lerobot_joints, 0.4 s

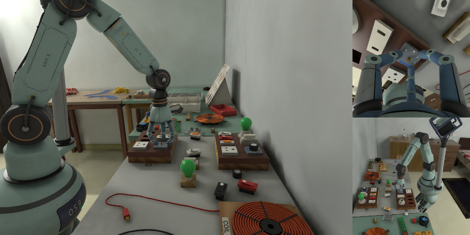R joints -34 16 119 -6 39 123, 332 231 80, 0 1 -100, 9 -100 -1, 40, tips 0 -30 146, 24 13 145, -24 13 145. Torso joints 279. Base. Camera 499 -531 416, -13 95 -29, 99 12 -5
{"j1.pos": -33.9, "j2.pos": 15.8, "j3.pos": 118.9, "j4.pos": -6.1, "j5.pos": 38.7, "j6.pos": 123.0, "grip.pos": 28, "thumb_x.pos": 0.0, "thumb_y.pos": -29.6, "thumb_z.pos": 146.2, "index_x.pos": 23.7, "index_y.pos": 13.4, "index_z.pos": 145.4, "middle_x.pos": -23.6, "middle_y.pos": 13.5, "middle_z.pos": 145.3, "t1.pos": 279.1, "forward.pos": 0.0, "left.pos": 0.0, "turn_left.pos": 0.0}

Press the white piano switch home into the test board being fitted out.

{"j1.pos": -31.9, "j2.pos": 18.6, "j3.pos": 111.7, "j4.pos": -5.8, "j5.pos": 43.5, "j6.pos": 91.7, "grip.pos": 35, "thumb_x.pos": 0.0, "thumb_y.pos": -32.2, "thumb_z.pos": 146.8, "index_x.pos": 28.2, "index_y.pos": 15.9, "index_z.pos": 146.5, "middle_x.pos": -28.1, "middle_y.pos": 16.0, "middle_z.pos": 146.4, "t1.pos": 279.4, "forward.pos": -0.1, "left.pos": 0.1, "turn_left.pos": 0.0}
